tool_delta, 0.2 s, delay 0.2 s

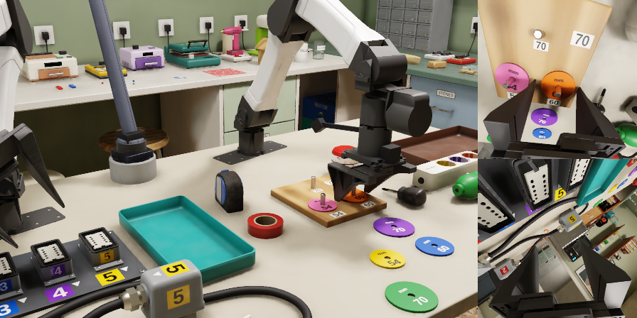R -273 312 624, 76 54 -37, 62 -43 65, 75. L 217 396 913, 0 100 -1, 84 1 54, 75. Camera 422, 0 34 94, 100 0 0

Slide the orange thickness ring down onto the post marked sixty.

L500499485500501500499
